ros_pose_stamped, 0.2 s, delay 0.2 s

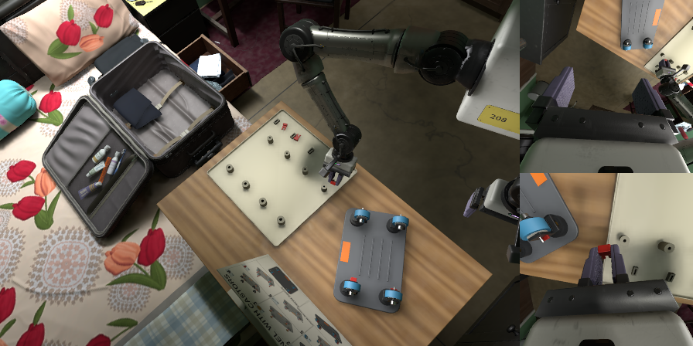R 250 -407 118, 42 -1 -91, -2 -100 0, 17. L 368 -18 526, 0 0 -100, 0 -100 0, 94. Base. Camera 753 -222 1299, -31 -33 -89, -48 87 -15
right_pose: {position: {x: 0.2502, y: -0.4069, z: 0.1180}, orientation: {x: 0.977, y: -0.010, z: 0.213, w: 0.002}}
right_gripper: {position: 0.0169}
left_pose: {position: {x: 0.3684, y: -0.0177, z: 0.5255}, orientation: {x: 1.000, y: 0.000, z: 0.000, w: 0.000}}
left_gripper: {position: 0.0940}
base: {forward: 0.0000, left: 0.0000, turn_left: 0.000}

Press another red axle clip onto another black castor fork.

right_pose: {position: {x: 0.2711, y: -0.3434, z: 0.1227}, orientation: {x: 0.895, y: 0.070, z: 0.439, w: -0.035}}
right_gripper: {position: 0.0000}
left_pose: {position: {x: 0.3682, y: -0.0176, z: 0.5258}, orientation: {x: 1.000, y: 0.000, z: 0.000, w: 0.000}}
base: {forward: 0.0000, left: 0.0001, turn_left: 0.000}
